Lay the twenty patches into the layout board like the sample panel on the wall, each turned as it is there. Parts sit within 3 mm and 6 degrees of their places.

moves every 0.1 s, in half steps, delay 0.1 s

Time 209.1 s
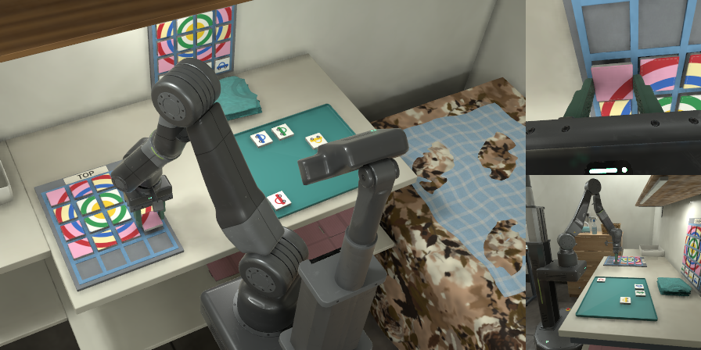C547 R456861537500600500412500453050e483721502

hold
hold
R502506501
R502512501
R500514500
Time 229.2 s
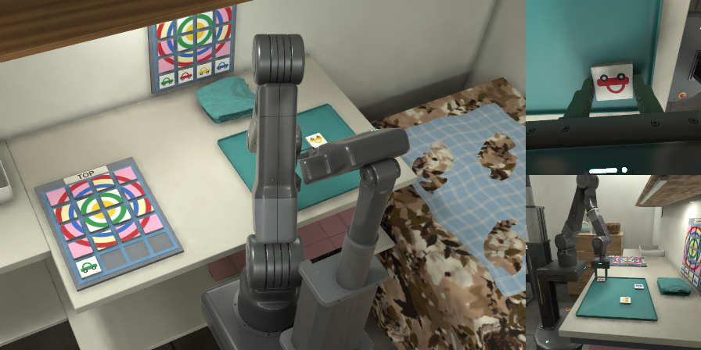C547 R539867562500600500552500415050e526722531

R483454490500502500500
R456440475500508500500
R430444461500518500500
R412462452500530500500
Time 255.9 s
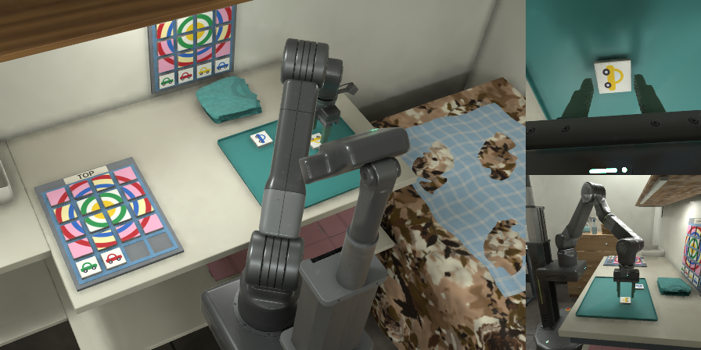C547 R568861622500600500548500412053e542743556

hold
R495498496
hold
hold
hold
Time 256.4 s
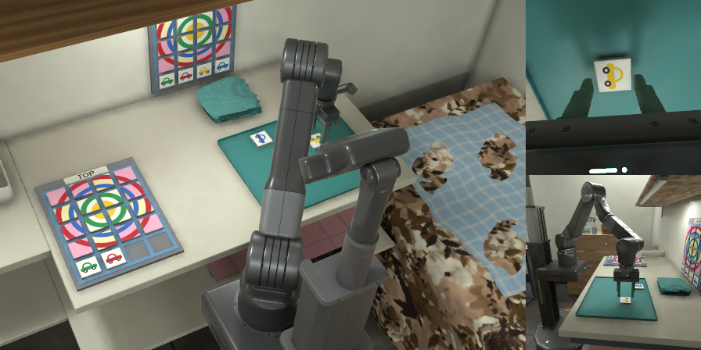C547 R568861622500600500548500412053e542743556

R500504496500500500505
R498514495
R497520496
R498520499
R501516498
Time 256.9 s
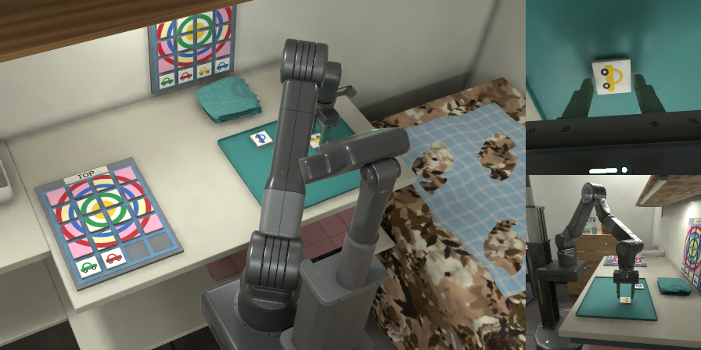C547 R567864622500600499548500412053e542744557

R501512498
hold
hold
hold
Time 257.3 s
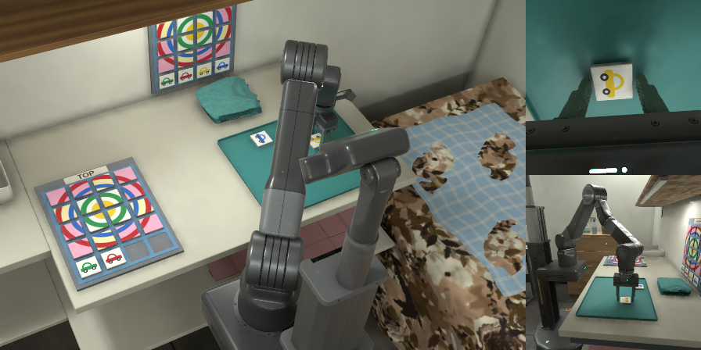C547 R568867622500600499548500412058e542746558

R499498497500500500497
hold
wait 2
R499498497500500500497
hold
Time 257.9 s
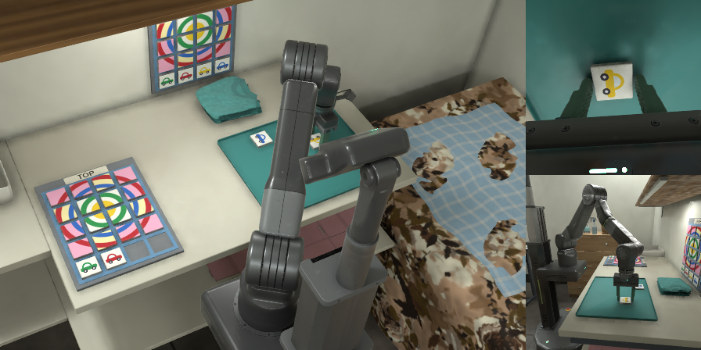C547 R567867622500600499548500412055e542746558

R499498497502500501497
hold
R499498497500500500497
hold
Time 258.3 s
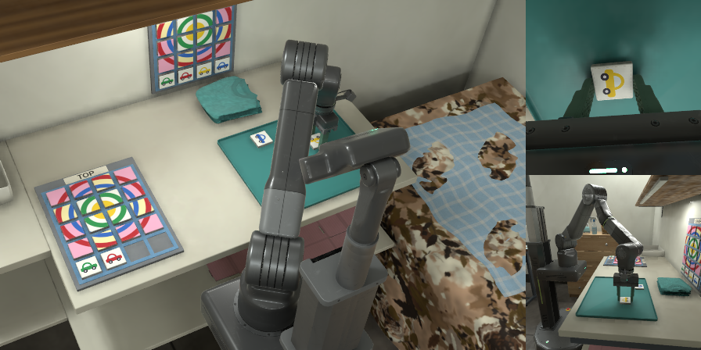C547 R567867622499600500548500412050e542745558

R500490500
R498476499
R492460489501502498500
R476446476501504498500
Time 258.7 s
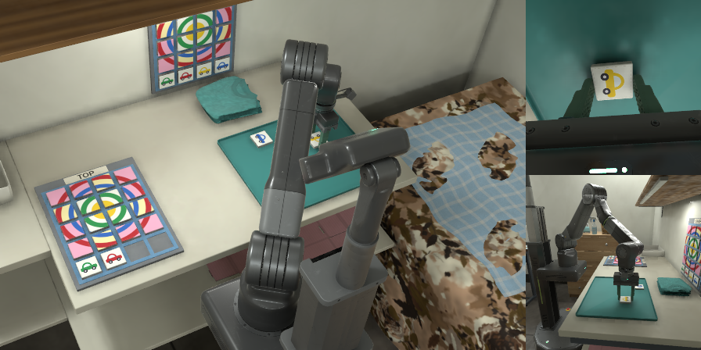C547 R567864622500600500548500412050e542745557

R459444461500512500500
R441458446500522500500
R432474437500532500500
R428484433500540500500
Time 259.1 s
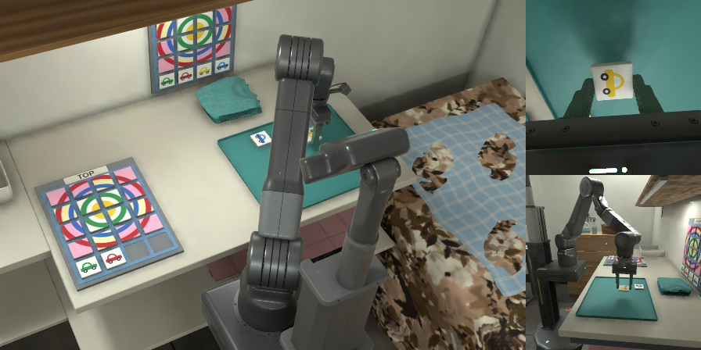C547 R559854615500600500540500408050e537735548

R428492433499550502500
R426496432499558502500
R428498433500564500500
R428498433500564500500
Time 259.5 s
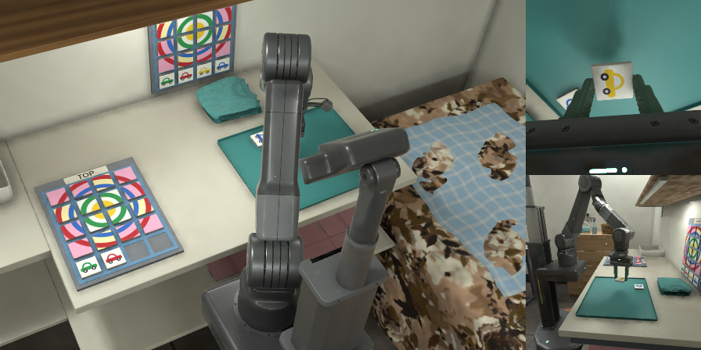C547 R544853601500600500505500400050e529727539

R426498432500564500500
R426498432499566502500
R428498433499566502500
R429498434499566502500
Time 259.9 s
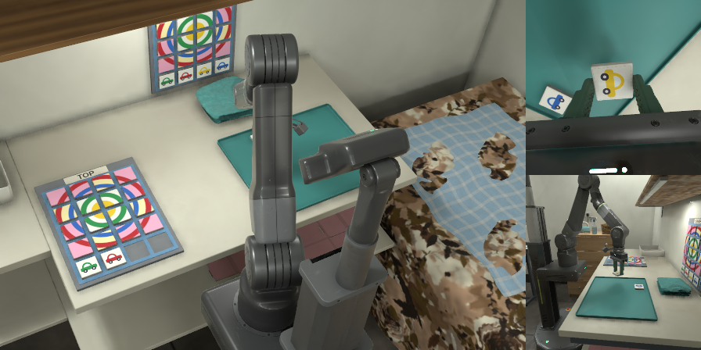C547 R528852587500600500459500409050e521721529

R428500433500566500500
R428498433500566500500
R428498433499566502500
R428498433499566502500
